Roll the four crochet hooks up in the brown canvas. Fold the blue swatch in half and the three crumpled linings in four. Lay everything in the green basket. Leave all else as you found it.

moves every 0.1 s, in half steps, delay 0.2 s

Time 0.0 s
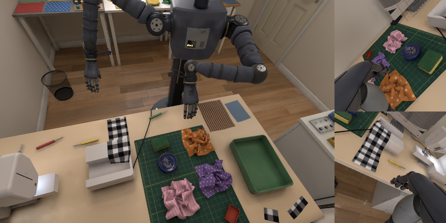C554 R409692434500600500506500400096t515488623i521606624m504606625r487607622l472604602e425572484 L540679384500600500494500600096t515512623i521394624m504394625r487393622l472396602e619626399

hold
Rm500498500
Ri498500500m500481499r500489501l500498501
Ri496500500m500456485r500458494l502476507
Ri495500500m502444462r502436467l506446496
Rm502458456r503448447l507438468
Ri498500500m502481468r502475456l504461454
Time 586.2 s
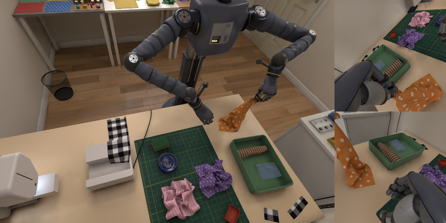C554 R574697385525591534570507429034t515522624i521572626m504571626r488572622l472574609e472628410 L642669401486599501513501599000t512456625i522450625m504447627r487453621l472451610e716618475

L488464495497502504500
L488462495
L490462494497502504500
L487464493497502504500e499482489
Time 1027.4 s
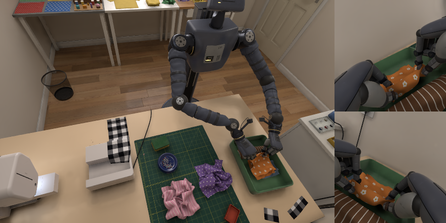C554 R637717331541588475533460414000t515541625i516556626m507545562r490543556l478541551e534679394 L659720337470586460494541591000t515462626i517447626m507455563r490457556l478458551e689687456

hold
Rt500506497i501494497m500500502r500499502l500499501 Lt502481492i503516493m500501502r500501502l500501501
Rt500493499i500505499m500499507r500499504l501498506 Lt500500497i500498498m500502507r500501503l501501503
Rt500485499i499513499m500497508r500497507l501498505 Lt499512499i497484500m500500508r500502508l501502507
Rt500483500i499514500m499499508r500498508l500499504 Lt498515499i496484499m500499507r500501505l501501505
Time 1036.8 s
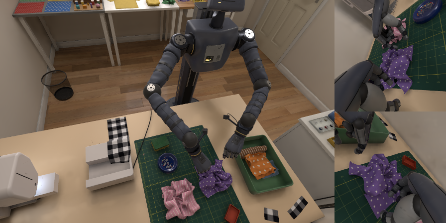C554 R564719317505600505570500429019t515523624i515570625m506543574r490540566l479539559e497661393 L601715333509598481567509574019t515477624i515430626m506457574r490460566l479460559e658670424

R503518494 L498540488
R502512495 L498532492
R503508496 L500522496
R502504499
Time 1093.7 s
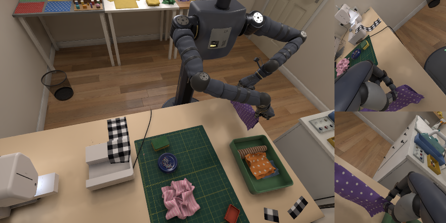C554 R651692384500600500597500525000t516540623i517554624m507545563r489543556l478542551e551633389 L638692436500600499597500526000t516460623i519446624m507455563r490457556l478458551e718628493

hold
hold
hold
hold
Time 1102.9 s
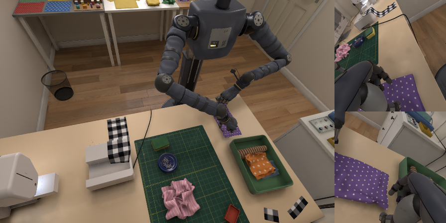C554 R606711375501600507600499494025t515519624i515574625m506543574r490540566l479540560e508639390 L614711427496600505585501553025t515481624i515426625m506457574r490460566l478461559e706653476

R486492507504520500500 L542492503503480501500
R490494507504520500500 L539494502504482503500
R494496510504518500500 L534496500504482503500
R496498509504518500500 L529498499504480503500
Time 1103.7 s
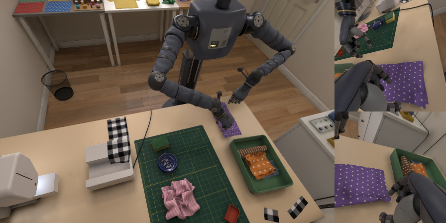C554 R602709379506599512594499465025t515519624i515574625m506543574r490540566l479540560e500640393 L629709427491599507566501575025t515481624i515426625m506457574r490460566l478461559e712646490

R498498513504518498500 L525498492503480505500
R498500513504518498500 L523500492502482504500
R497498515503520496500 L525498492502482504500
R495500516504520495500 L524498490502480504500
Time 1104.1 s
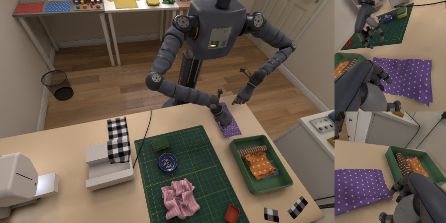C554 R602708382509598515588499452025t515519624i515574625m506543574r490540566l479540560e498643395 L635708425486599507555502583025t515481624i515426625m506457574r490460566l478461559e713644494

R497498515505520497500e491512509 L524498490502480504500e505488509
R498500517505520497500 L523500488503480505500
R499500519504520498500 L522500486501482506500
R499500519504518498500 L520500487502482504500
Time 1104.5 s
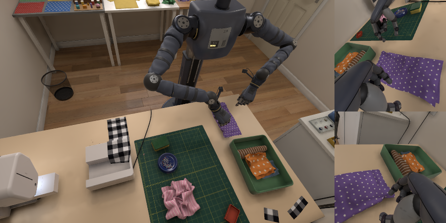C554 R601708386514598516579498439025t515519624i515574625m506543574r490540566l479540560e495646398 L640708423482598507542502591025t515481624i515426625m506457574r490460566l478461559e714641496

R499498521504518498500 L519498485502480504500
R499500519505520497500 L518498486502480504500
R499500521504520495500 L517498485502482504500
R502500521503520496500 L516500483502482504500
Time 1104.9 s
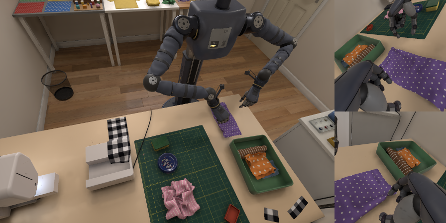C554 R601708390518597517570499428025t515519624i515574625m506543574r490540566l479540560e494651401 L644708420478597505529502596025t515481624i515426625m506457574r490460566l478461559e715641498

R501500520504518498500 L514500484500482504500
R502500517504514498500 L511500487502484504500
R502500512504510498500 L508500489502490504500
R501500511502508499500 L504500491501494502500
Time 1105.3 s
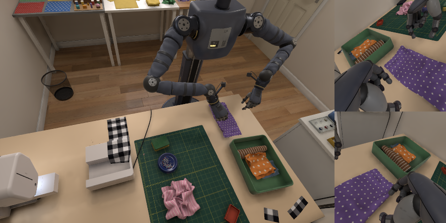C554 R601708394523596516559500420025t515519624i515574625m506543574r490540566l479540560e494656404 L646708416474597503516501599025t515481624i515426625m506457574r490460566l478461559e714642498

L503500496500496500500
R501500502 L502500499
hold
hold
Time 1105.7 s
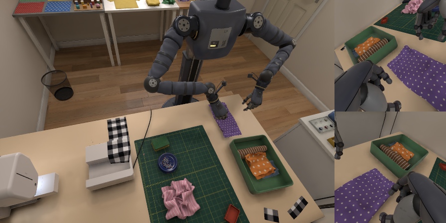C554 R602708395524596516557500418025t515519624i515574625m506543574r490540566l479540560e495657405 L647708415473596503513501599025t515481624i515426625m506457574r490460566l478461559e714642498

R500502500500502500500 L497500499500498500500t500498500i500502500
R501502502 L497500499500496500500t500496500i500505500r500500499
R500502504502506499500 L496500497499494503500t500499500i500501500r500499500
R501504506502508499500 L495502496499492503500
R504508507499510498500 L494504497499488503500t500501500
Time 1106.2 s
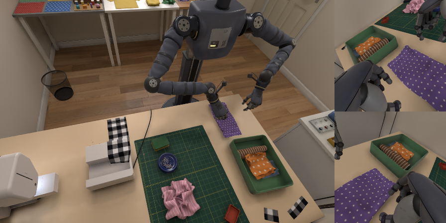C554 R602708395524596516556500417025t515519624i515574625m506543574r490540566l479540560e495658405 L647708415473596502511501599021t515479624i515428625m506457574r490460566l478461559e714643498

R505510509499512498500 L491506496499486503500
R505512509502512499500 L491510496501486502500r500501500
R505512506502512499500 L490512494501486502500
R505516506500512500500 L492512493499486503500
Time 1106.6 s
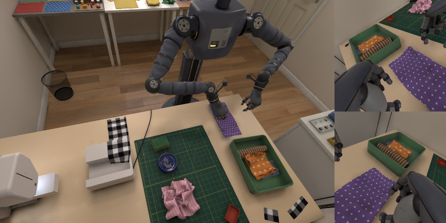C554 R603710397527595515549500413025t515519624i515574625m506543574r490540566l479540560e497662407 L645709414471596499502501600022t515479624i515427625m506457574r490459566l478461559e712647498

R505516506499512498500e511516508 L491514496499486503500
R504518507499512498500 L491518496499486503500
R505518506502512499500 L490518494499486503500
R506520503502512499500 L489518492499484503500
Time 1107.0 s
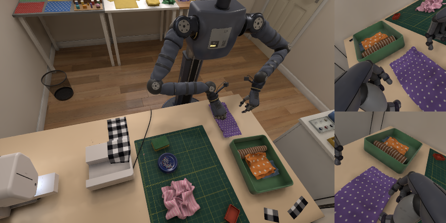C554 R604713398529595512540500409025t515519624i515574625m506543574r490540566l479540560e499665409 L643712413469595496492501600022t515479624i515427625m506457574r490460566l478461559e710652498

R506520503499512498500 L490520494501484502500
R506522503499510498500 L488522495501486502500
R507526505500506500500 L487520493499488503500
R508530503 L487526493498490501500e484522495
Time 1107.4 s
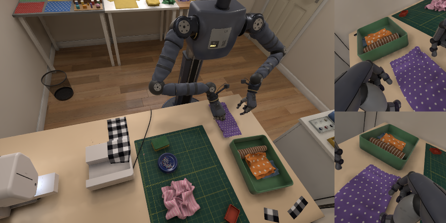C554 R605717399531595510532500405025t515519624i515574625m506543574r490540566l479540560e501670412 L641716411468594493480501598022t515479624i515427625m506457574r490460566l478461559e706659498

R508530503 L487530493e485522492
R508526503 L487528493
R505522502 L490526494
R503516501500502500500 L492518497
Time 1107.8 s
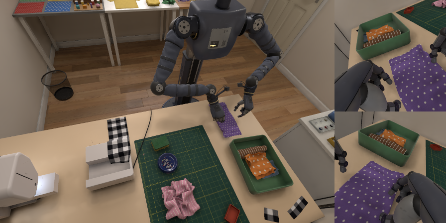C554 R607724400531595510531500405025t515519624i515574625m506543574r490540566l479540560e504672414 L638722409467594490475501597022t515479624i515427625m506457574r490460566l478461559e702664496

R503512501 L495512498
hold
hold
R500500500t500505500i500495500m500500499r500500499l500500499
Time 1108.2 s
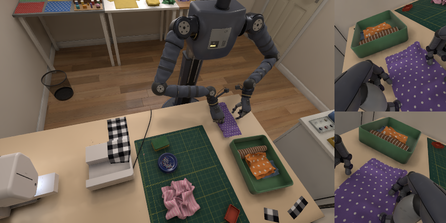C554 R608727400531595510530500405025t515519624i515574625m506543574r490540566l479540560e505674415 L637725409468594490475501597022t515479624i515427625m506457574r490460566l478461559e701666496

Rt501509499i501491499m500500497r500500497l500500497 L500500500
R500502500t501511499i501490499
R500506500t500507499m500500497r500500497
R501512502t500502500i500498500m500500497r500500497l501501498
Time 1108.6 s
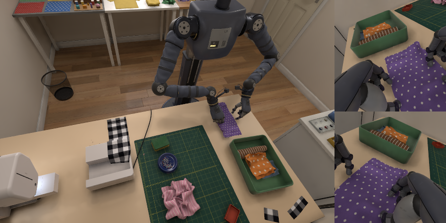C554 R608727400531595510530500405014t516526623i516567625m506543572r490540564l479540557e505674415 L637725409468594490475501597022t515479624i515427625m506457574r490460566l478461559e701666496

R503512501m500500497l501501498
R503508501r500501498l500501498
R500506500t499499501
Ri499502501m500500501r500501500l500499501
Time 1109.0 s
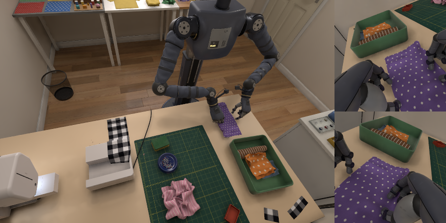C554 R608729400531595510530500405010t516529623i516564624m506543568r490540561l479540555e505674416 L637725409468594490475501597022t515479624i515427625m506457574r490460566l478461559e701666496

Rt499498501m500500502r500500502
Rl501499502
Rt500499500i500501500m500500502r500500502
Rm500500502l500500502
Rr500500501
Rr500500501
Ri499501501m500501501
R497506499
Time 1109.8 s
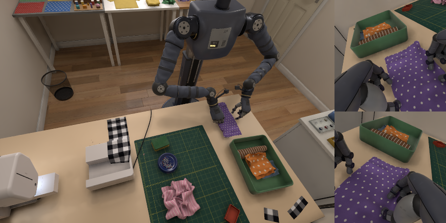C554 R608729400531595510530500405010t516529623i516564625m506543572r490541564l478540558e505674416 L637725409468594490475501597022t515479624i515427625m506457574r490460566l478461559e701666496

R495506498r500500501
R492508497m500500501
R490508498
R487506498t499499501
R487508498
R490508498
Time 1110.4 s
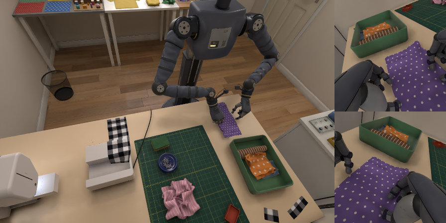C554 R608729400531595509530500405010t516529623i516564625m506544573r490541565l478540558e504674416 L637725409468594490475501597022t515479624i515427625m506457574r490460566l478461559e701666496

R490508498t499500500i500501500
hold
hold
Rt498500500
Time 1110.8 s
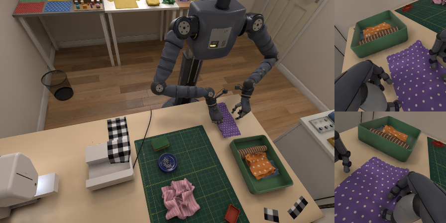C554 R606729399531594510530500405010t517529624i516564625m506544573r490541565l478540558e503674416 L637725409468594490475501597022t515479624i515427625m506457574r490460566l478461559e701666496

hold
Rl501500501 Lt500504500i500496500
R495504498t498497500i499503500 L496500497t500505500i500495500
R495500498t498492501i499508501m500500501r500499501 L492500497501502502500
R497496499t498489501i499512501m500500502l500499501 L487500496501504502500
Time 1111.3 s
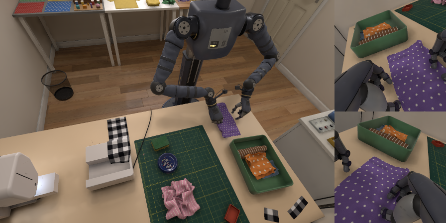C554 R606729399531595510530500405010t517529624i516564625m506544573r490541565l479540559e503674416 L637725409468594490475501597027t515482624i515424625m506457574r490460566l478461559e700666496

R497490499t499489500i499512500 L483500493499506503500
R500486500502498499500i500509500l500500501 L480500492499510503500
R500486500501496497500t500497500i500503500 L481500494499510503500
R500490500501494497500i500499500 L487500496499510503500
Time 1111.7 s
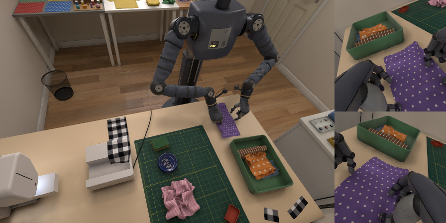C554 R605727399531595510530500405028t515517624i515577625m506544575r490540566l479539560e502673415 L633725407465593492480501598030t515484624i515422625m506457574r490460566l478461559e700667494

Rt500501500i500498500 L494502497499508503500
R497502499500498500500 L499504498
R498506501 L500508500
R500506500
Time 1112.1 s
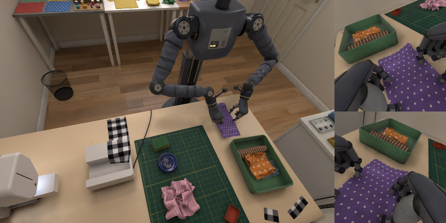C554 R605726399532594511533500406028t515517624i515576625m506544575r490540566l479539560e501672415 L631726407464593493485501599030t515484624i515422625m506457574r490460566l478461559e700666492

hold
R500500500
hold
L500502500
R500510500 L498512501
R500520500 L498520501
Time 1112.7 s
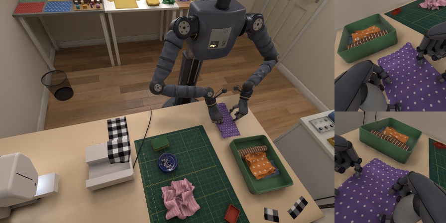C554 R605727399532594511533500406027t515518624i515576625m506544575r490540566l479539560e501672415 L631726407464593493485501599030t515484624i515422625m506457574r490460566l478461559e699667492

R501520502 L497518499
R503514501 L497512499
hold
R501512502i500501500 L500510500
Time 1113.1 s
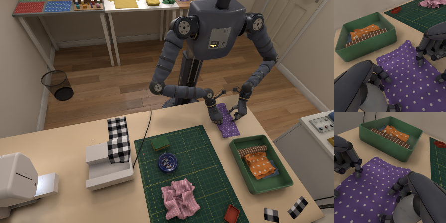C554 R606729399532594511533500406027t515518624i515576625m506544575r490540566l479539560e501673416 L631729407463593493485501599030t515485624i515422625m506457574r490460566l478461559e699668492

hold
L500510500500500500500
Lt499500501
Rt501499501
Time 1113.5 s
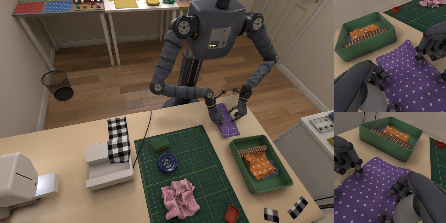C554 R606729399532594511533500406027t515517624i515576625m506544575r490540566l479539560e501673416 L631729407463593494485501599030t515484624i515422625m506457574r490460566l478461559e699668492

Rt501503500i500497500 Lt499495501i500504500
Rt500504500i500496500 L500508500i500505500
R501510502t500505500 Lt500495500i500505500
R500508500500500500500i500496500 L500508500t500494499i500505500
Ri500496500 L500506500i500505500
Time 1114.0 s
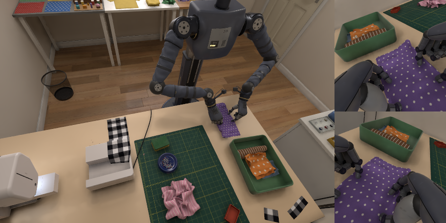C554 R606729399532594511533500406026t515518624i515575625m506544575r490540566l479539560e501673416 L631729407463593494485500599027t515483625i515426625m506457574r490460566l478461559e699667492

R500510500t500505500i500496500 L502506499t499494500i500505500
Ri500496500 Li500505500
R500508500t500506500i500496500 L502506499t499496500i500506500
Rt500506500i500496500 Lt499494500i500506500
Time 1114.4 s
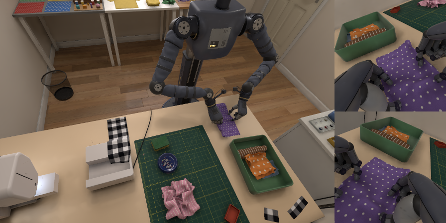C554 R606729399532594511533500406023t515519625i515571625m507544575r490540566l479539560e501673416 L631729407463593494485501599021t516479625i515430626m506457574r490460566l478461559e699668492

Rt500506500i500495500 Lt499493500i500506500
Rt500507499 Li500506500
R499510498i500495500 Lt498492499i500507499
Rt500507499i500495500 Lt498492499i501507500
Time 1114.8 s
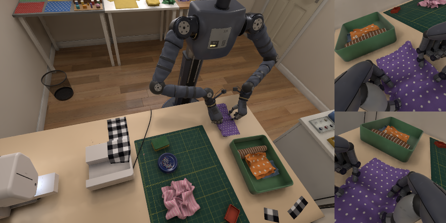C554 R606729399532594511533500406018t515522625i515567626m507544575r490540566l479539560e501673416 L631729407463593494485501599014t517476625i516437626m506457574r490460566l478461559e699668492

Ri500495500 Lt498492499i501506500
R499510503t499504500i500494500 L502508499i501505500
Rt499503500i500494500 Lt498494499i501507499
Rt499504500i500494500 Lt498494500i501506499
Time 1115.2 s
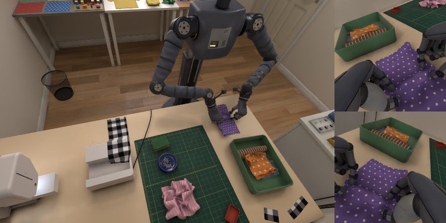C554 R606729399533594511533499406009t516529624i516563626m507544575r490540566l479539560e501673416 L631729407463593494485501599005t517470625i516444626m506457574r490460566l478461559e699668492

R499512503t500504500i501493500 Lt498494500i501506499
Rt500504500i501493499 Lt498498500i501505499
Rt500504500 L502508499t498495499i500501500
Rt500505500i500499499 Lt498490497i500505498m500500499r500499499
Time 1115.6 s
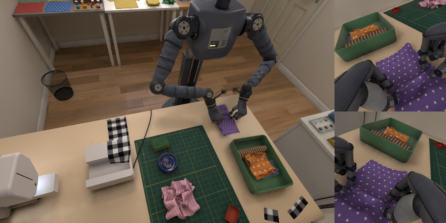C554 R606729399533594510533499406003t515533624i516557626m507544575r490540566l479539560e501673416 L631729407463593494485501599000t517468626i517449626m506457574r490460566l478461559e699668492

Rt500505500 L502506499t499486496i501509497m500500497r500500497l501500498
Rt500505500 Lt499483495i502512495
R499510498t500506500 Lt500483495i502512495m500500497r500500497l501499497
Rt500507499 L502508499m500500497r500500497
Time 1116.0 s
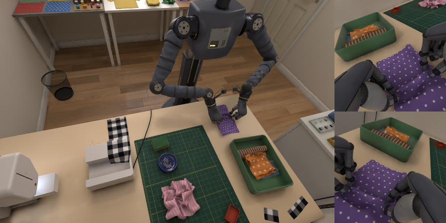C554 R606729399532594511533500406000t515536625i516555625m507544575r490540566l479539560e501673416 L630729407463593494485501599000t517466625i517451625m506457572r490460564l479461558e699668492

Rt499508499 Lm500500497r500500497l500500498
Rt499509499 Lm500500497r500500497l500500498
Lm500500497r500500497l500500498
Rt499508499 Lm500500497l500499498
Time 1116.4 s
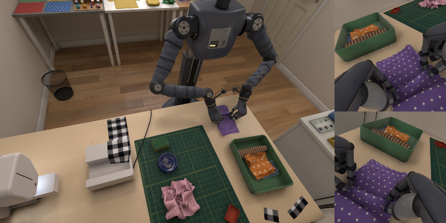C554 R606729400532594511533500406000t516538625i516556625m507544575r490540566l479539560e501673416 L630729407463593493485501599000t516464625i517450625m506457569r490460561l479460556e698668492

R498510496t499507497i500495499m500500499l500500499 Lm500500497r500499497l500499498
Rt500512496i502489497m500500497r500501498l500500498 Lm500500497l500499498
Rt500517494i503485495r500500497l501500497 Lm500499498l500499498
R499510498m500500497r500500497 Lr500499499
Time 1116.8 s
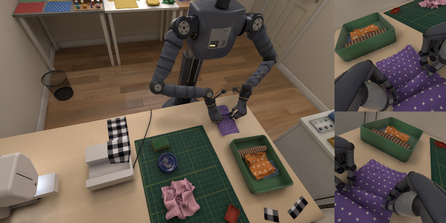C554 R606728400532594511534500406000t516540626i516556626m507544574r490540566l479539559e501673416 L630729407463593493485501599000t516464625i517450625m506457565r490459558l478459553e698668492

Rm500500497r500500497l501501497 Lm500499499
Rm500500497r500500497 Lr499498499
Ri501486495m500500497r500500497l500500498
Rm500500497r500500497l500500498
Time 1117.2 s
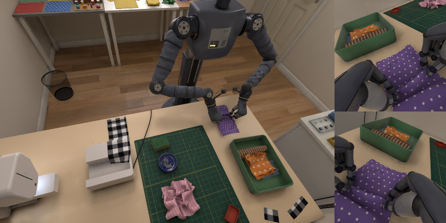C554 R606729399532594511533500406000t517541626i517555626m507544570r490540562l479540556e501673416 L630729407463593493485501599000t516464625i517450625m506455563r490458557l478458551e698668492

Rm500500497l500500498
Rm500500497r500501497l500501498
R499512498m500500497l500501498
hold
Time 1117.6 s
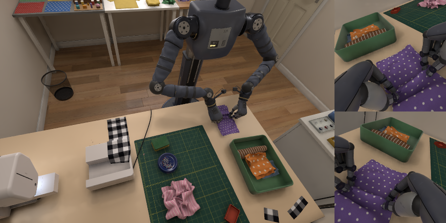C554 R606729399533594511533500406000t516540626i516555626m507544566r490540558l479540553e501673416 L630729407463593493485501599000t516464625i517450625m506455563r490457556l478458551e698668492

R499510498m500501498r499501499l500501498
hold
Rr500501499
Rr500502499
hold
hold
R499512498
hold
R499510498
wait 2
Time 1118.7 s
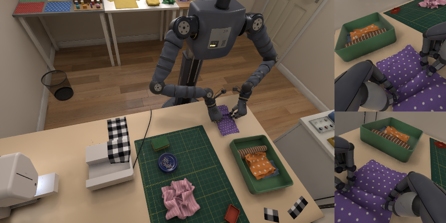C554 R606729399533594511533500406000t516540626i516555626m507545563r490543556l478542551e501673416 L630729407463593493485501599000t516464625i517450625m506455563r490457556l478458551e698668492

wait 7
R499512498
hold
R499510498
hold
hold
hold
hold
Rt501523491i504481492l500500501 Lt500479493i503519492
Rt501528488i504476489 Lt501475490i504523489
Ri505476489 Lt501474490i504524488
Rt502529488 L502506499t501473489i504524488
R499506498 L502504499
